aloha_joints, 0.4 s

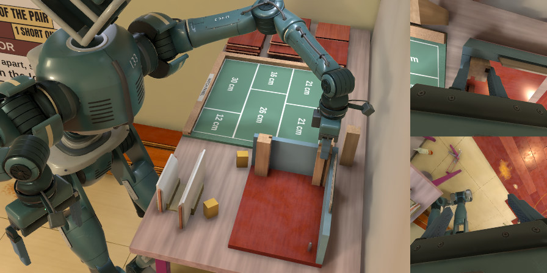R joints 139 79 -114 116 -71 108 -142, 339 -371 240, 0 0 -100, 0 -100 0, 110. L joints 114 40 -122 73 111 -81 51, 555 306 140, 1 2 -100, 43 -90 -1, 35. Torso joints 342. Base. Camera 958 -643 1012, -50 58 -65, 76 65 0
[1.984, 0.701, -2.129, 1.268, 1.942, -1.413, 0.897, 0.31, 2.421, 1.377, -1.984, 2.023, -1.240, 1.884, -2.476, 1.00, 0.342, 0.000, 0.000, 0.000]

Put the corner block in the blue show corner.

[1.938, 0.703, -2.138, 1.264, 1.935, -1.371, 0.888, 0.00, 2.416, 1.362, -1.986, 2.012, -1.237, 1.880, -2.476, 1.00, 0.340, 0.000, 0.000, 0.000]
